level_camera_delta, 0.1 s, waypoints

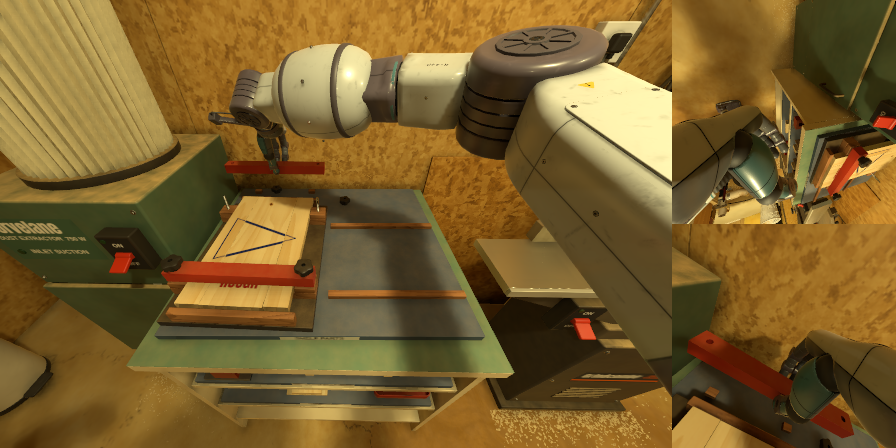R -183 310 660, 1 99 12, 6 -12 99, 28, tips 22 34 153, 31 82 154, 6 83 154. L -474 343 38, 86 0 51, 0 -100 0, 45, tips 21 -25 153, 30 -90 154, 6 -90 155. Base. Head 0 40. Camera 1255, 0 64 77, 100 0 0

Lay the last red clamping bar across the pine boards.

R500487405495499500485t503533488i499480494m500488496 L500500499500501500501t500500500i500500500m500500500 B500500499 E500500
